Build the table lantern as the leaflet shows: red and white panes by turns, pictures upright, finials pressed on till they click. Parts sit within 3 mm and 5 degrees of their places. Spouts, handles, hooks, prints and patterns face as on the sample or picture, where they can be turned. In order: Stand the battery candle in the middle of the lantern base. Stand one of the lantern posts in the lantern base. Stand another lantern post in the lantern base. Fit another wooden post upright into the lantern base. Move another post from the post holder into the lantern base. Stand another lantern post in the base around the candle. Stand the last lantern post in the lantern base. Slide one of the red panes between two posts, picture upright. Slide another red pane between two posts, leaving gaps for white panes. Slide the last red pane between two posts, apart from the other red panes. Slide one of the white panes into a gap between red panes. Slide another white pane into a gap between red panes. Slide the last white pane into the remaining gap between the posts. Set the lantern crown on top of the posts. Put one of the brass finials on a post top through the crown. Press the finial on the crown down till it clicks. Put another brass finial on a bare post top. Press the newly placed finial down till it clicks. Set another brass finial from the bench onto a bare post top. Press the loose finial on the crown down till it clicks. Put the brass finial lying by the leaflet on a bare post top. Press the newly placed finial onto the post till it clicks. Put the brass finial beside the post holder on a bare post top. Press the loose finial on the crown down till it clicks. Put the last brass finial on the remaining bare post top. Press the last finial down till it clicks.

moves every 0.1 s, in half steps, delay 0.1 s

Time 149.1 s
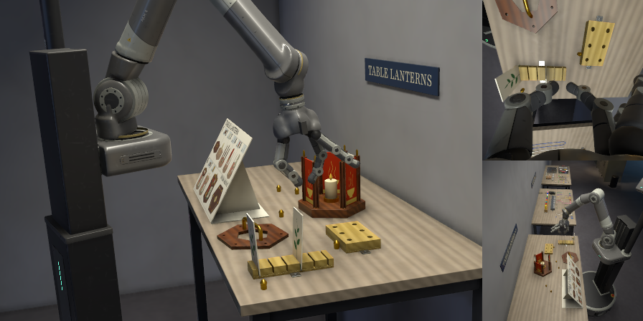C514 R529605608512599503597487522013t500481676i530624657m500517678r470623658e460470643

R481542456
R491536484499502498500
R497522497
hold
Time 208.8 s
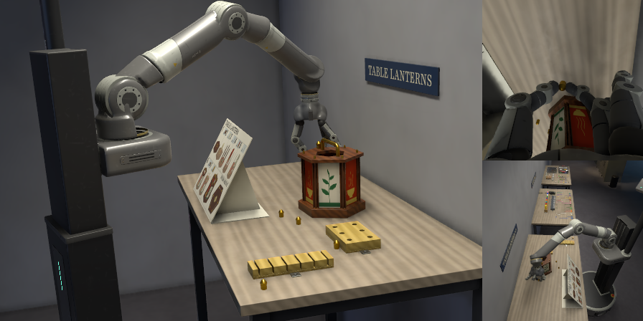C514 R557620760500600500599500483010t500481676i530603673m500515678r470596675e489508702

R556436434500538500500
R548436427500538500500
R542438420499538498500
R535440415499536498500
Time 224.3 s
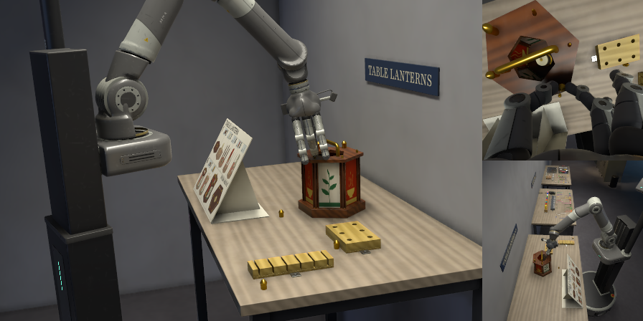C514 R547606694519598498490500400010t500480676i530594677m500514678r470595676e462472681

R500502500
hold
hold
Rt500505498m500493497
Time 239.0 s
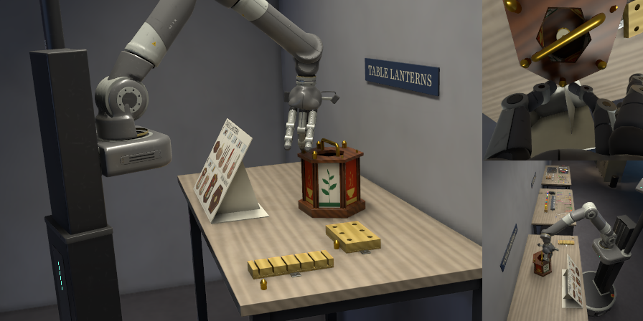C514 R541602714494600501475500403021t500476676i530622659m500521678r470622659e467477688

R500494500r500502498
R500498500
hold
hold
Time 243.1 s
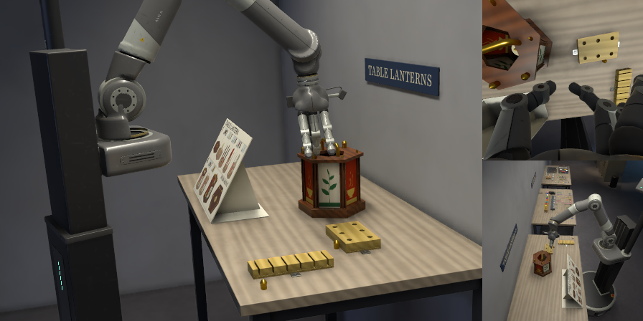C514 R546600667509600501502500400023t500476676i530624657m500522678r470620661e462470667

R511534399501484492500e520508446
R513542402501484492500r500503497e527514440
R510552404499484493500r500503497
R510566416500486494500r500503497
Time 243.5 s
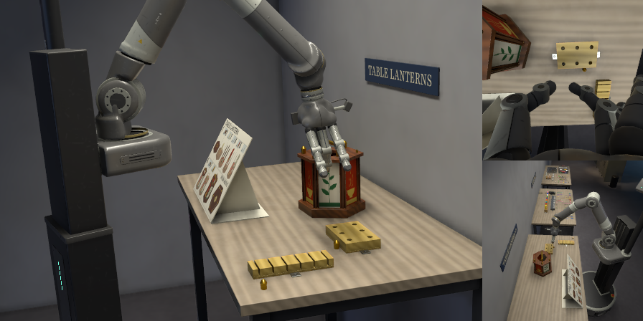C514 R549608645514599502515500401023t500476676i530624657m500522678r470619662e469473655

R509576427500488494500r500506494
R508588441500492494500
R505596456500494494500
R502596472500496497500
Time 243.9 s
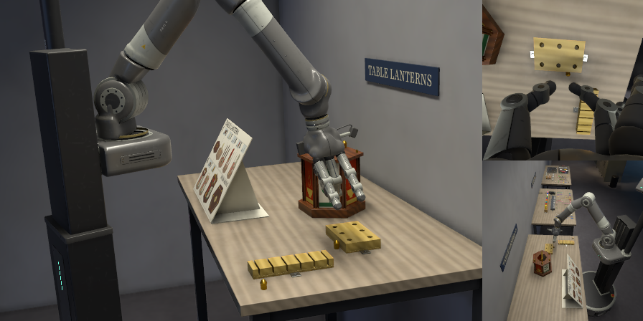C514 R551626630517598504523500403023t500476676i530624657m500522678r470618662e479483642

R501586486500498497500
R502566496
R500544500
R500524500
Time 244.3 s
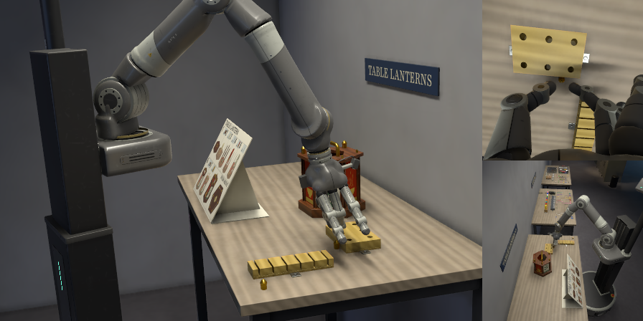C514 R551643627518598505525500403023t500476676i530624657m500522678r470619662e487493637

hold
hold
hold
hold
hold
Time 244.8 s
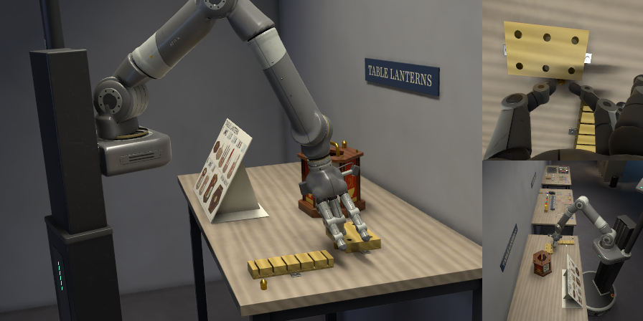C514 R551645627519598505525500403023t500476676i530624657m500522678r470619662e487493636

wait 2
R498508501
R497516500
R497524500
R500528500
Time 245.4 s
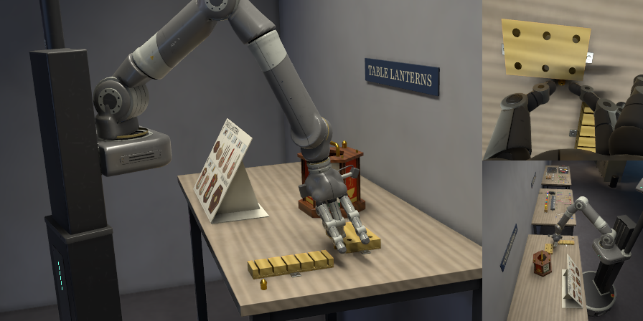C514 R551648627519598505525500403023t500476676i530624657m500522678r470619662e488495636

R501524502
R501516502
hold
R502502499
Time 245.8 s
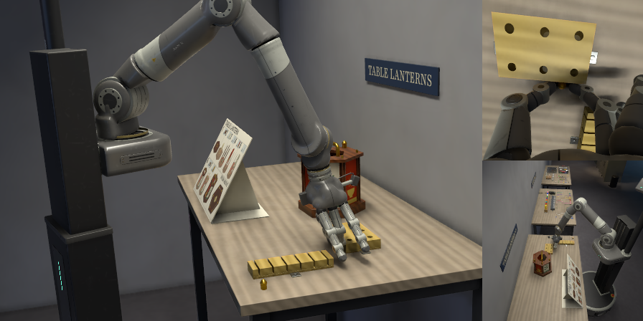C514 R551652627519598505525500403023t500476676i530624657m500522678r470619662e490498635

hold
R500500500
Rt500504500m500496500
Rt500505500m500495500
Rt500505500m500495500
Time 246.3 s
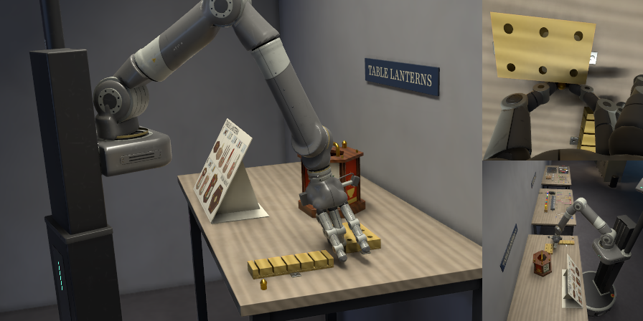C514 R551652627519598505525500403020t500477676i530624657m500520678r470619662e490498635

Rt500505500m500495500
Rt500505500m500495500
Rt500501499m500498499
Rt500503498i500497503m500494497r500504496
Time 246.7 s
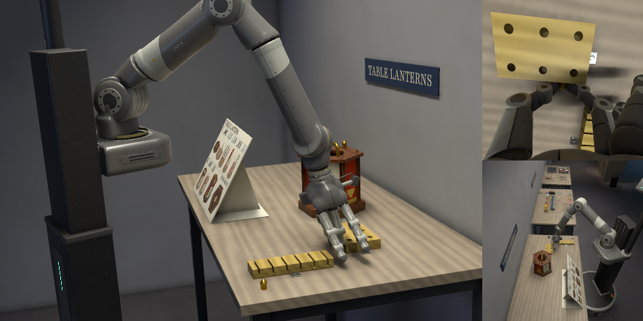C514 R551652627519598505525500403012t500481676i530624657m500517679r470619662e490498635

Rt500506497i500493506m500489495r500499500
Rt500507497i500493506r500496503
Ri500492506m500489496r500495504
Ri500492506r500497502
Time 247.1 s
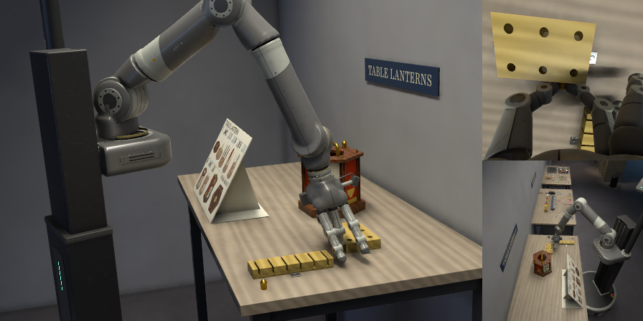C514 R551652627519598505525500403011t500481675i530617663m500516677r470611668e490498635

Rt500507498i500492506r500498501
Ri500492505r500498501
R500498500i500492505r500495503
R497490500i500493504r500494504
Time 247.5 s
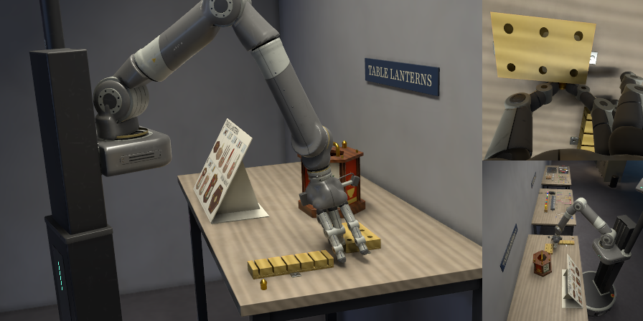C514 R551652627519598505525500403011t500481676i530607670m500515677r470608670e490498635

R494478500i500493504r500494503
R492458499
R489442499i500495502r500498501
R491430505501502502500r500496502
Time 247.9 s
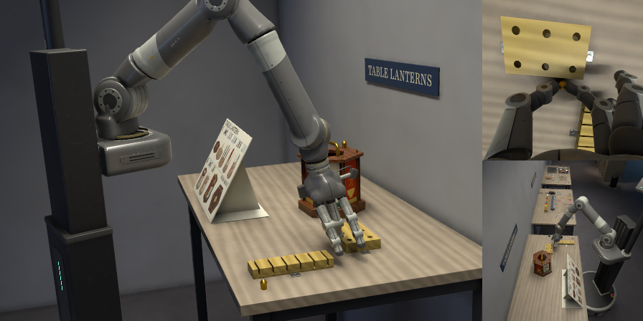C514 R549643626519598504525500403011t500481676i530600674m500515677r470602673e485492636

R500426516501504502500i500496501m500490496r500495502
R518428537498510501500i500496502r500496502
R535432557498516501500r500497501
R545436572500520500500t500507497r500497501e489480570
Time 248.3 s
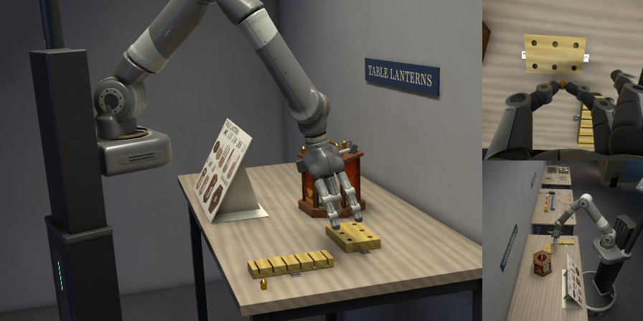C514 R553628634519598503517500402011t500481676i530595676m500515677r470597675e480483648

R548438575500522500500
R548440578500520500500
R544444583500520500500
R541448586500520500500
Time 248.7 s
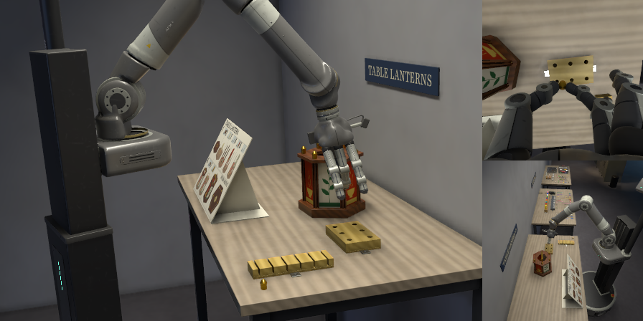C514 R563614651519598500501500400011t500481675i530594677m500515677r470595676e477480663

R540450587500518500500
R537454589500518500500
R535460591500516500500
R532466593500516500500
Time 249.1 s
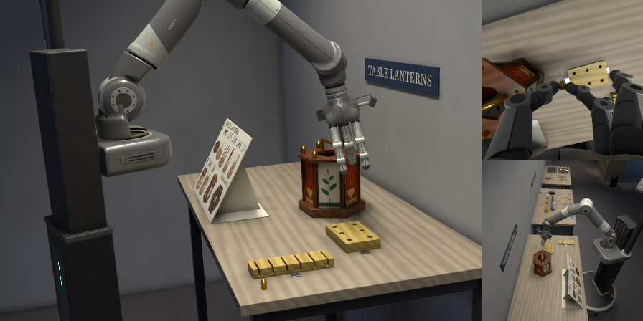C514 R571604670519598498487500401011t500481675i530594677m500515677r470595676e476481676

R529468596500516500500
R525472597500514500500
R522476597500512500500
R518482589500512500500
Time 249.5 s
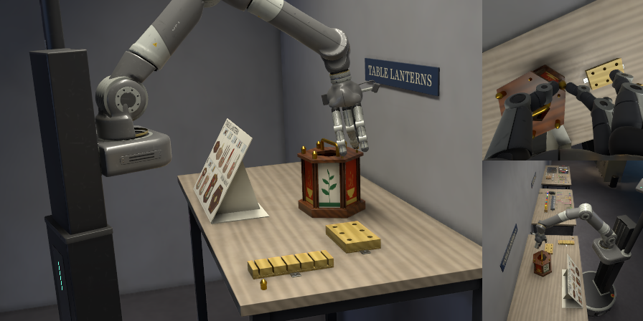C514 R577598692518598495476500403011t500481675i530594677m500515677r470595676e476485688

R515490579500510500500
R511506559
R508520538502504499500
R503526516
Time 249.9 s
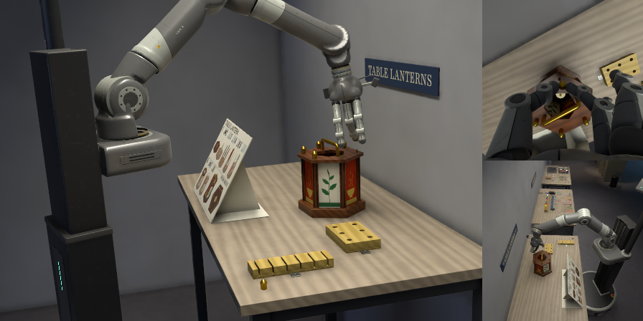C514 R579599705518598494470500405011t500481675i530594677m500515677r470595676e478490696

R501524504e507506499
Re505502496
R499504498
hold
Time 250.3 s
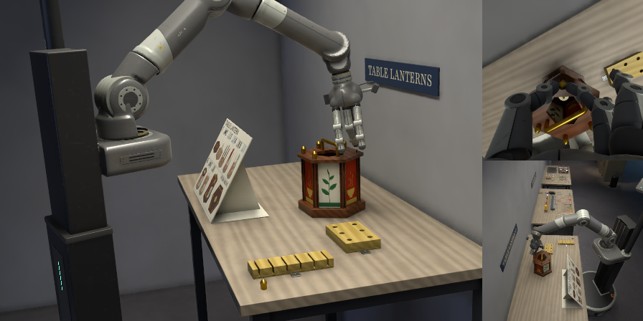C514 R580602706518598495470500405011t500481675i530594677m500515677r470595676e479491696

hold
hold
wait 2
R500506500
R500512500
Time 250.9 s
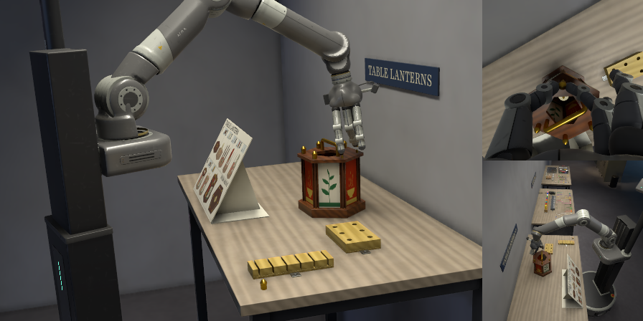C514 R579602706518598495470500405011t500481675i530594677m500515677r470595676e479491696

R500516500
R500514500
R499514498
R499512498
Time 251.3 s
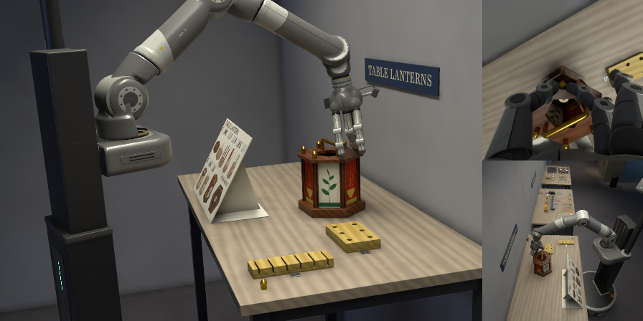C514 R579606706518598495470500405010t500481675i530594677m500515677r470595676e480492696

hold
hold
Rt500505498m500493498
Rt500502499m500498499
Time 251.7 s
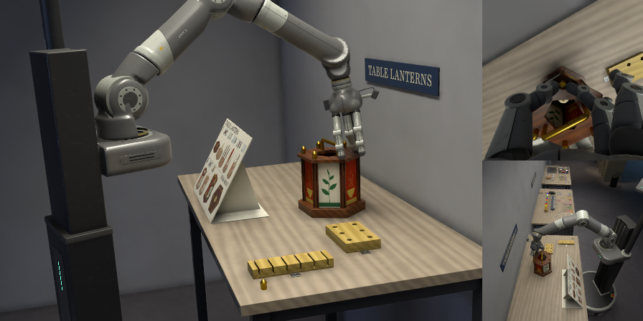C514 R579606706518598495470500405011t500482675i530594677m500516677r470595676e480492696

Rt500499500m500501500
Rt500498500m500502500
Rt500496500m500503500
Rt500497500
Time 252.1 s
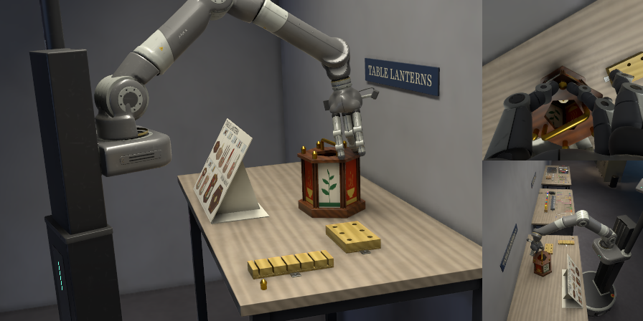C514 R579607706518598495470500405015t500480675i530594677m500518678r470595676e480493696

Ri500504498r500504498
hold
Rt500499500i500513493m500501500r500513493
R500492500i500518489r500519489
R500482500i500519488m500501500r500520488
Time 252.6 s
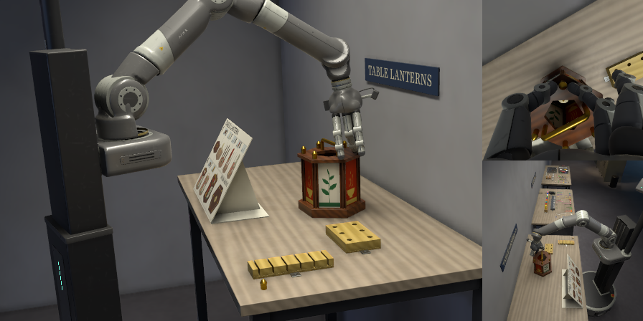C514 R579606706518598495470500405019t500477675i530603672m500520678r470604672e480492696

R502480499501500504500i500514490r500515489
R503484497502500509500t500499500i500511492r500509493
R507490496503500513500r500505495
R506492498505500515500i500504496m500501500r500503497
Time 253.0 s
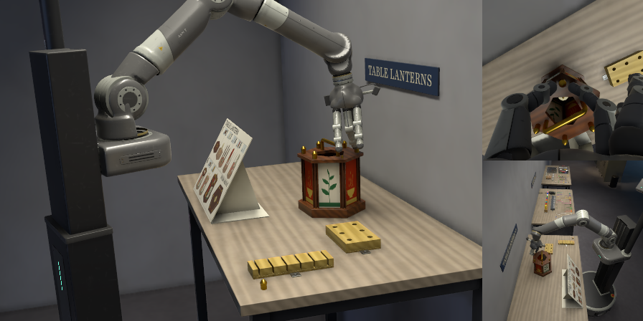C514 R580603705514599496470500405021t500477675i530622659m500521678r470623659e482493695

R503494497503500513500r500501499
R502496499502500509500i500501499r500503497
R502498499501500504500
Rr500505496
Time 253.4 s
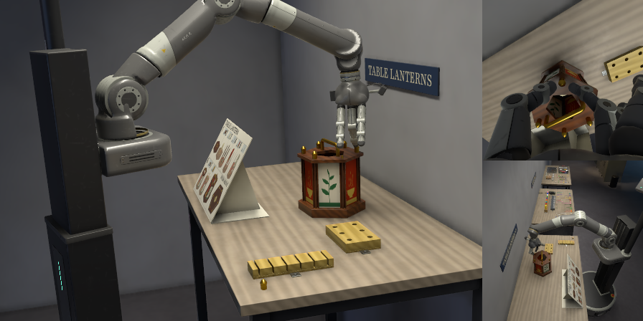C514 R580601705506600498470500405022t500476675i530624657m500522678r470621660e485496693

hold
Rr500504497
Rt500503500m500497500r500501499
Rt500504500m500496500
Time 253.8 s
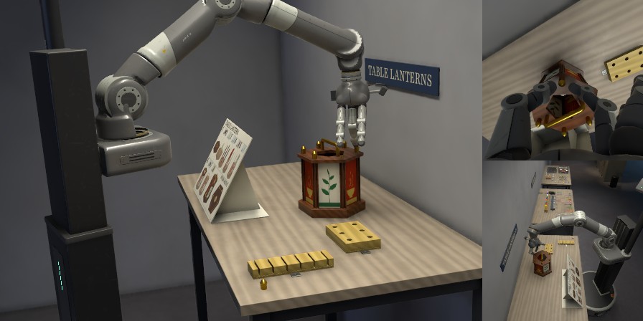C514 R580601705506600498470500405022t500476675i530624657m500522678r470626656e485497693

hold
Rt500504500m500496500
Rt500504500m500496500
Rt500504500m500496500
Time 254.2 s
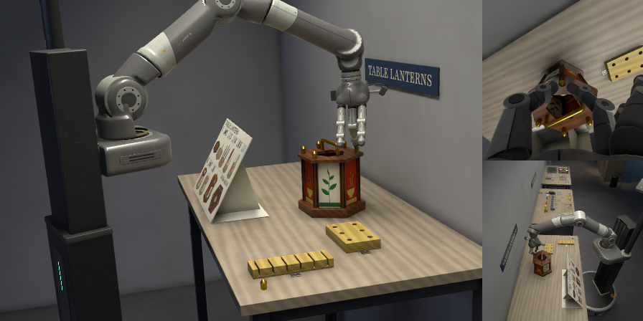C514 R580601705506600498470500405013t500481675i530624657m500517678r470623659e485496693

Rt500504500m500496500
Rt500504500m500496500
Rt500504500m500496500
Rt500504500m500496500
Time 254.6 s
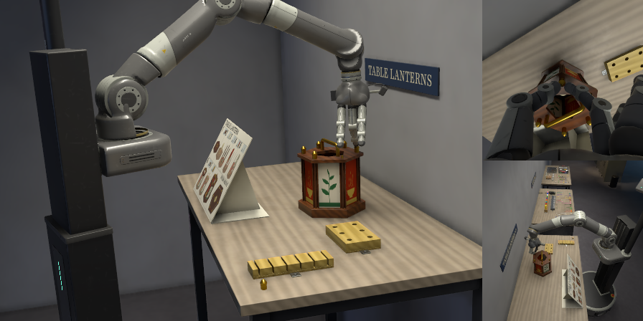C514 R580601705506600498470500405003t500485675i530624657m500512678r470623659e485496693

Rt500504500m500496500
Rt500504500m500496500
Rt500502499m500496498r500502498
R500508500t500509496i500495504m500484493r500499501
R500520500t500505498i500493506m500491496r500490508
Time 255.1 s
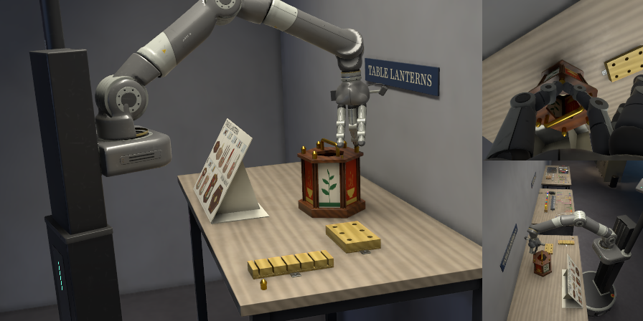C514 R580602705506600498470500405000t500489676i530624657m500509678r470622659e485497693

R499530498t500502500i500492506m500496499r500492507
R496540498501500502500t500504499i500492506m500494498r500496503
R497542500r500502498
R497536500i500498501
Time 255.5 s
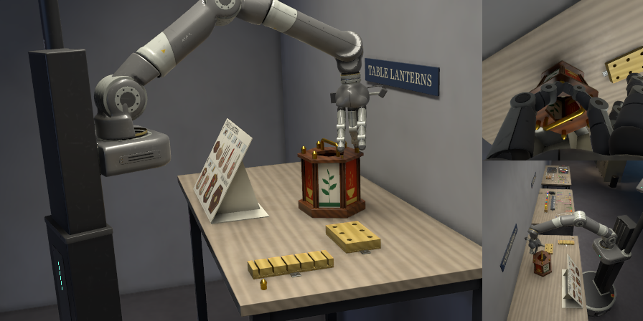C514 R580603705507600498470501405000t500490675i530615665m500509677r470614666e486497693

R497518500i500501499r500506495
R497500500
R500490500
R499482498i500502499
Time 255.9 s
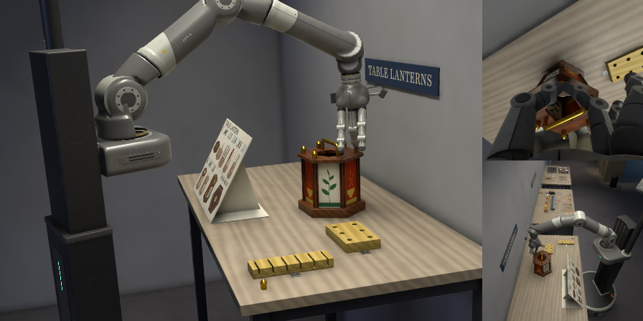C514 R580603705506600498470500405000t500490675i530614665m500508678r470614666e485497693

R499484498r500505496
Rt500505498m500491496
Ri500499501m500490496r500504497
Rt500506497i500497502m500489495r500502498
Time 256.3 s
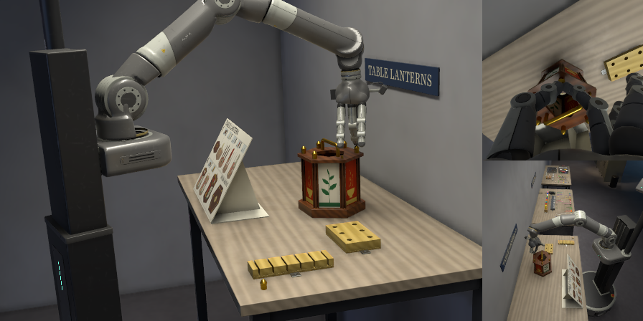C514 R580601705505600498470500405000t500490675i530616664m500508678r470617664e485496693

R500498500m500489495
R500490500t500501499i500501499m500495497r500502498
R499480498t500491500i500507494m500507499r500505496
R491470487500502500500t500484500i500510492m500516500r500506495
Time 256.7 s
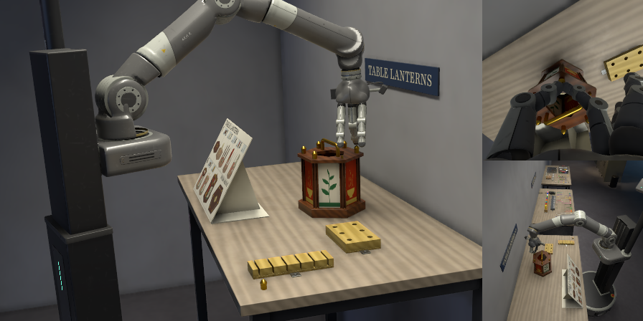C514 R580599705505600498470500405000t500489675i530615665m500508678r470619662e484495692

R480470470500504500500t500486501r500505496
R467484446500506500500i500505496
R457504429501508502500
R453518417501510502500t500498500m500502500e477464464
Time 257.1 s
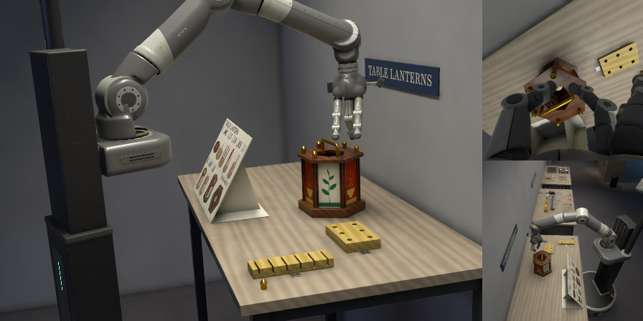C514 R575595696506600498467500406025t500475676i530624657m500523678r470624657e479487688

R450526411500512503500e480468464
R447528414500512503500e483472467
R447530414498512501500
R449530412498512501500
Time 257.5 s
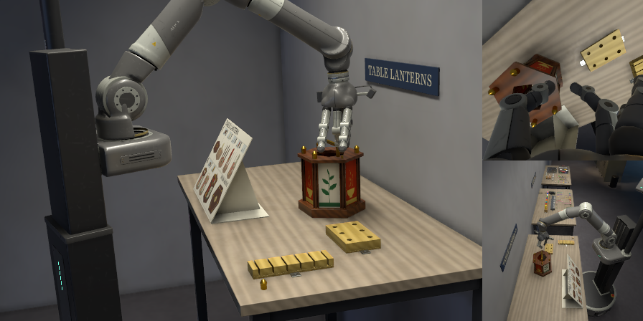C514 R564600677505600498459500409027t500474676i530624657m500524678r470625657e475481680

R449528412500512503500
R449528412501510502500
R449530412501510502500
R448530411500512503500
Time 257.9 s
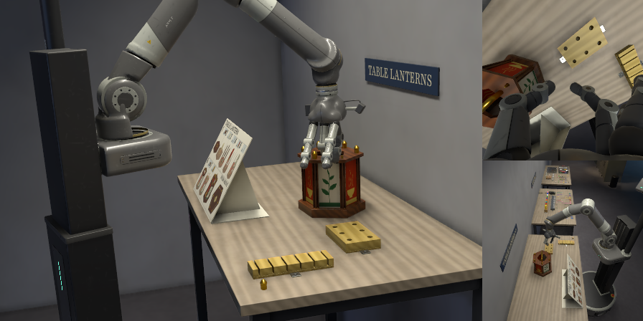C514 R552607658504600499451501413027t500474676i530624657m500525678r470625657e473477673

R449528412498512501500
R449528412498512501500
R447530414501512502500
R449530412501510502500
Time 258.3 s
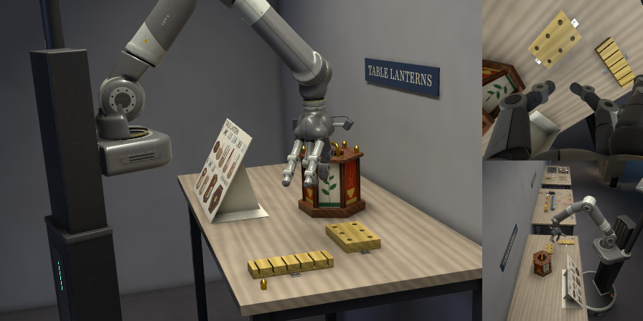C514 R541614638503600498443500418028t500474676i530624657m500525678r470625657e473476665

R449530412498510501500
R449528412498512501500
R447528414501512502500e504506446
R449530412501512502500e504508444
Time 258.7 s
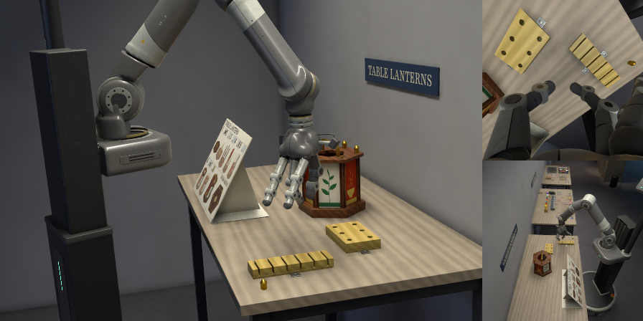C514 R529620619502600499436500423028t500474676i530624657m500525678r470625657e474477655

R449530412500512500500e507510447
R449528412500512500500e507512447
R449528412498510501500e507516444
R449530412498510501500
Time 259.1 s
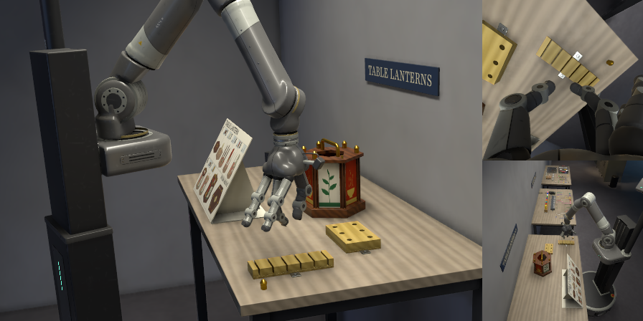C514 R518627599501600500430501429028t500474676i530624657m500525678r470625657e476480642

R447530414500512500500
R449534415500512500500
R452540420501510502500
R464548436500508500500
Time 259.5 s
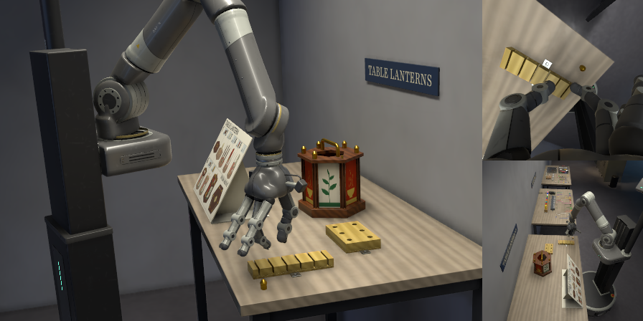C514 R507634580501600500424500435028t500474676i530624657m500525678r470625657e477486628

R475550455498506501500
R486540478
R495528494
R498514501499500498500
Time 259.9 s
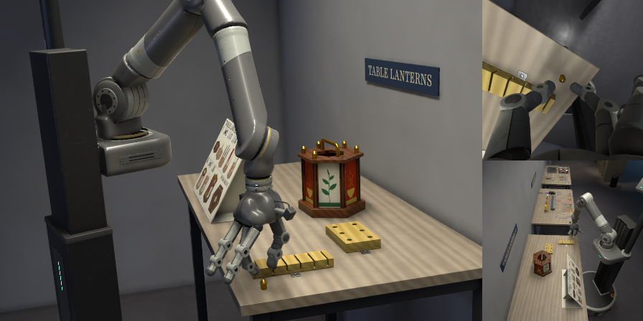C514 R502644572500600500422500437028t500474676i530624657m500525678r470625657e479492621

hold
hold
hold
hold
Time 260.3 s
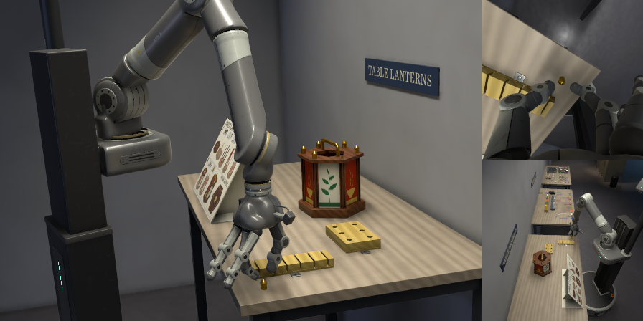C514 R502645572500600500422500437028t500474676i530624657m500525678r470625657e479492620

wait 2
R498514501
R498528501
R498534501
R498528501
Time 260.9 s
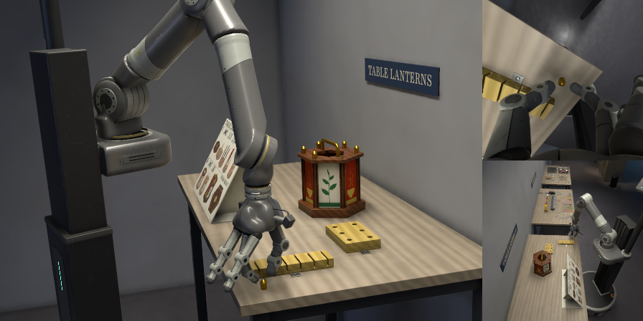C514 R502649572500600500422500437028t500474676i530624657m500525678r470625657e481496618

R498516501
hold
hold
hold
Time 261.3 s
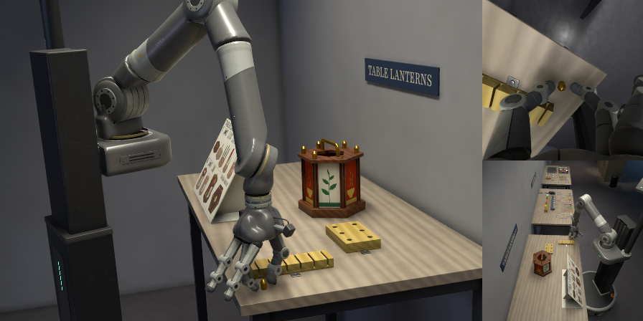C514 R501652572500600500422500437028t500474676i530624657m500525678r470625657e481497617

Rt500505500m500496500
hold
Rt500505500m500496500
Rt500505500m500496500
Rt500505500m500496500
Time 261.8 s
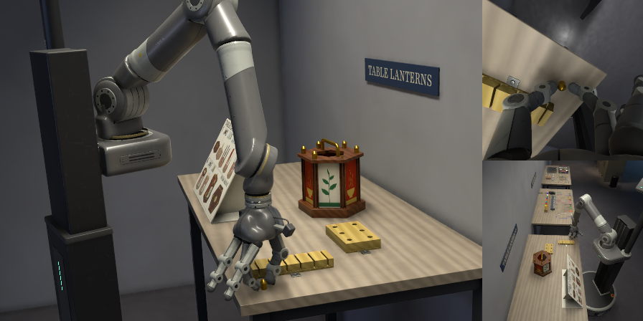C514 R501652572500600500422500437018t500479676i530624657m500520678r470625657e481497617

Rt500505500m500496500
Rt500505500m500495500
Rt500503499i500499501m500495499r500499501
Rt500506497i500494505m500490496r500496504
Rt500509496i500493506m500485494r500492507
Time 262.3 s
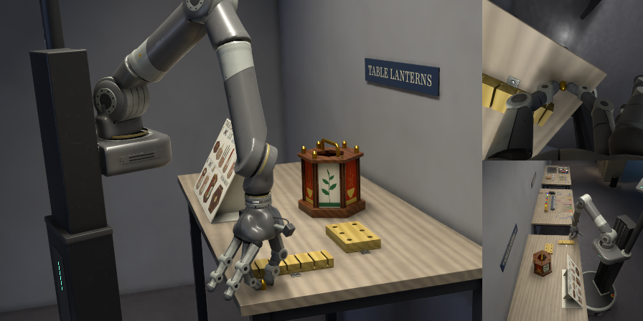C514 R501652572500600500422500437012t500482676i530624657m500518679r470624657e481497617

R500494500i500492506m500486494r500491507
R500482500t500510496i500492506m500485494r500492507
R505466509i500492506r500492506
R514450525i500492505r500492505
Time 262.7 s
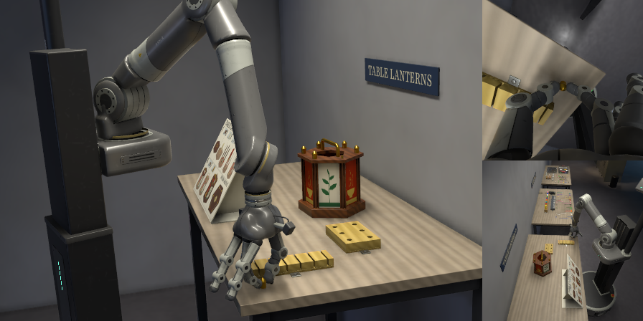C514 R502649573500600500422500437011t500483676i530614665m500517678r470614666e480494620

R526444546500502500500i500492505r500492505
R536448567i500492505r500494504
R543454579i500492505r500493504e497468571
R550460586501502502500i500492504e497472571
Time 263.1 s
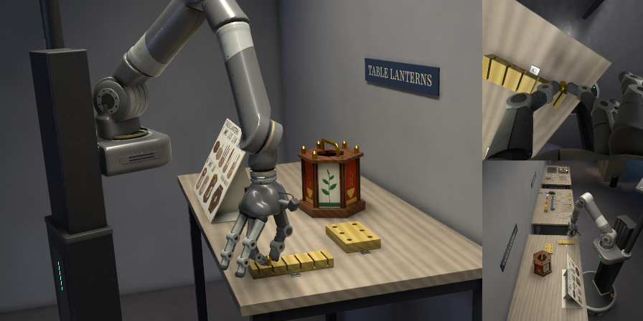C514 R508638584501600500421500438011t500483676i530604671m500517678r470606671e479486634

R550462589i500493503r500497501
R551462591500502500500i500494503r500497501
R551462591500502500500r500497501
R549464592r500495502
